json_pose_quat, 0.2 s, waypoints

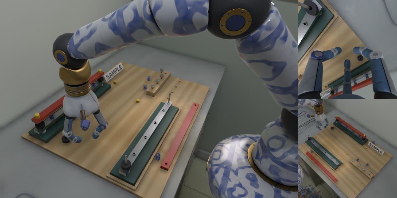R 568 172 108, -1 0 -100, 96 30 -1, 36, tips 0 -26 147, 22 13 146, -22 13 146. Base. Camera 246 485 564, 32 -73 -61, -90 -44 6
{"arm": {"position": [0.568, 0.172, 0.108], "rotation": [0.005, -0.593, -0.805, 0.004], "gripper": 0.036, "thumb": [0.000, -0.026, 0.147], "index": [0.022, 0.013, 0.146], "middle": [-0.022, 0.013, 0.146]}, "base": [0.000, 0.000, 0.000]}

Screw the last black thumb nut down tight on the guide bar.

{"arm": {"position": [0.619, 0.168, 0.092], "rotation": [0.002, -0.515, -0.857, 0.000], "index": [0.023, 0.013, 0.146]}}
